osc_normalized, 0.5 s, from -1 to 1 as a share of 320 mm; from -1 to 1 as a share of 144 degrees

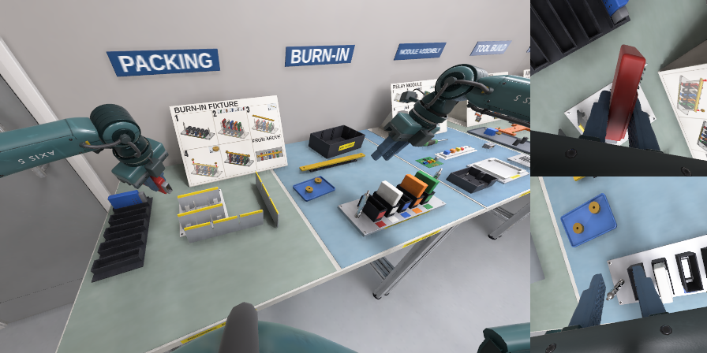R 533 -381 204, 25 25 -94, 20 -96 -20, 34. L 541 250 148, 35 9 -93, 85 -44 27, 21. Base. Camera 115 -8 482, 78 -8 -62, -10 -100 0

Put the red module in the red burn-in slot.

[0.026, 0.451, 0.116, 0.054, 0.070, -0.014, 0.39, -0.030, -0.391, 0.030, 0.189, -0.097, -0.243, 0.86, 0.000, 0.000, 0.000]
